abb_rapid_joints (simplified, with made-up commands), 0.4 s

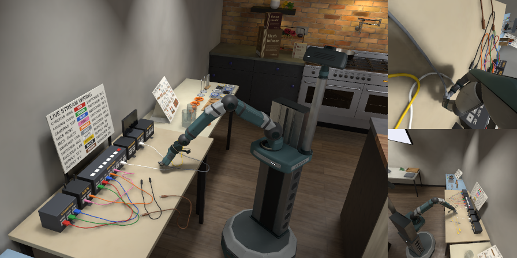R joints 35 50 89 -1 -83, 600 -420 883, 4 -76 -65, 84 37 -38, 3, tips 19 34 124, 19 60 125, 7 45 62. Torso joints 647. Base. Camera 1528 980 2043, -57 -67 -48, -77 63 3
MoveAbsJ [35.2,50.4,89.2,-0.9,-82.6], v10, fine, tool0;
g_MoveTo 3.3;
Set_thumb [18.9,34.1,123.9];
Set_index [18.5,59.5,125.3];
Set_middle [6.9,45.2,62.3];
Set_torso [647.2];
Set_base [0.0,0.0,0.0];

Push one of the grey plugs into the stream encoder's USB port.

MoveAbsJ [35.4,52.8,87.0,-1.6,-82.5], v40, fine, tool0;
g_MoveTo 0.0;
Set_thumb [20.1,58.0,113.9];
Set_index [20.0,34.7,113.5];
Set_middle [6.9,45.2,62.2];
